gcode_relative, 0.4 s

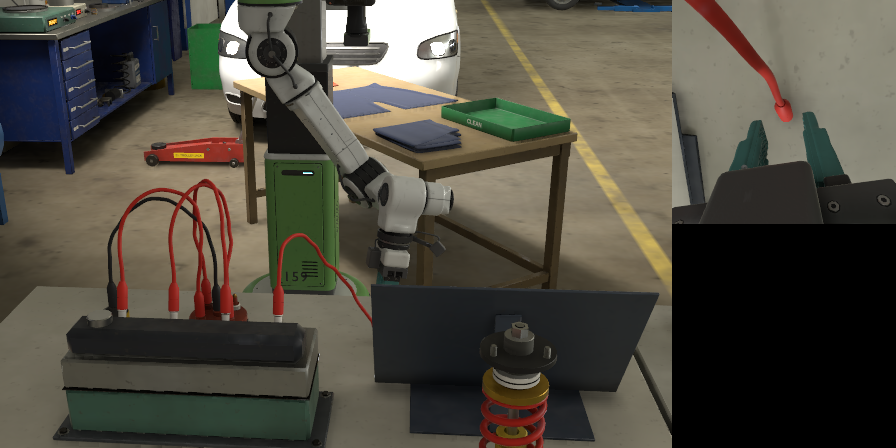R 677 264 837, 16 -14 -98, -96 -24 -12, 36. Base. Camera 2138 318 1578, -93 -9 -36, -9 100 -1

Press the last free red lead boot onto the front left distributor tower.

G91 G1 X4.6 Y-2.6 Z-38.7 A0.8 B0.3 C0.0 S35.9
